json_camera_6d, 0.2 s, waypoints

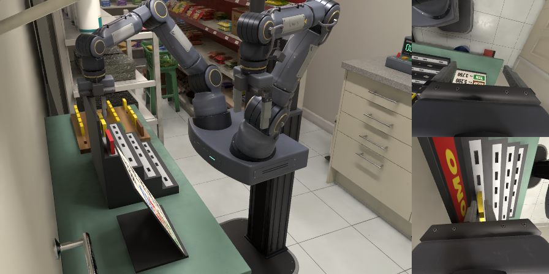R -350 -78 1251, 0 89 45, 92 -17 35, 18. L 116 -57 991, 0 89 45, 49 39 -78, 110. Base. Camera 724, 0 -89 -45
{"right": {"position": [-0.350, -0.078, 1.251], "rotation": [-0.391, -0.415, 0.821, 0.920, -0.174, 0.350], "gripper": 0.018}, "left": {"position": [0.116, -0.057, 0.991], "rotation": [0.873, -0.219, 0.437, 0.488, 0.393, -0.779], "gripper": 0.110}, "base": [0.000, 0.000, 0.000]}

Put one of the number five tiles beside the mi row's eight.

{"right": {"position": [-0.351, -0.094, 1.248], "rotation": [-0.392, -0.414, 0.822, 0.920, -0.175, 0.351], "gripper": 0.018}, "left": {"position": [0.116, -0.056, 0.991], "rotation": [0.873, -0.219, 0.437, 0.488, 0.392, -0.780], "gripper": 0.110}, "base": [0.000, 0.000, 0.000]}
